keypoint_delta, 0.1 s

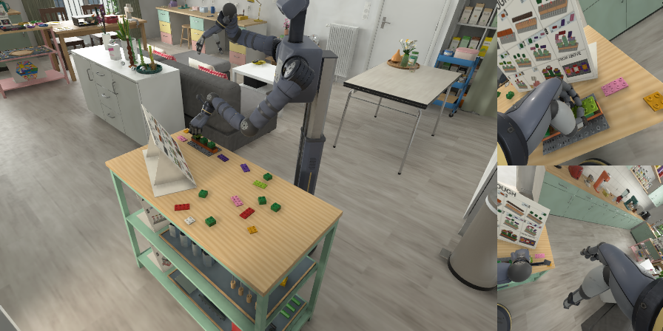R -192 428 1658, 0 100 0, -100 0 -8, 96, tips 15 -12 123, 21 106 124, 4 106 125, -13 107 122, -28 104 102. L -273 838 1495, -10 99 11, 67 -2 74, 0, tips 18 -35 106, 19 -53 106, 7 -43 74, -10 -40 66, -21 -39 59. Base. Camera 893, 1 57 82, 100 -3 0

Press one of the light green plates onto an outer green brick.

R498501500499500500499500500t500500500 L501521500503500500503501500t500497501i499501502m500500499r500500500l500500500 B500500500
